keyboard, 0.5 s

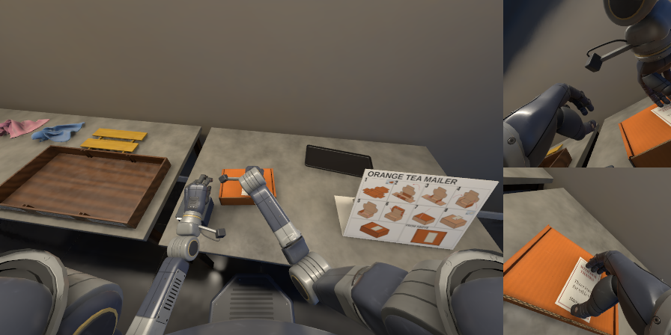R -5 638 415, 1 100 4, 5 -4 100, 80, tips 16 -2 124, 21 94 126, 3 92 125, -13 95 122, -28 96 107. L -166 551 354, 7 56 83, -2 83 -56, 16, tips 15 -31 124, 24 -62 125, 6 -62 125, -10 -40 66, -21 -39 60. Base. Head 0 52. Camera 1525, 0 78 62, 100 0 0

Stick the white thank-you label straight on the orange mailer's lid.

R> f2 w4 q5 thumb -1 1 0 middle 0 2 0
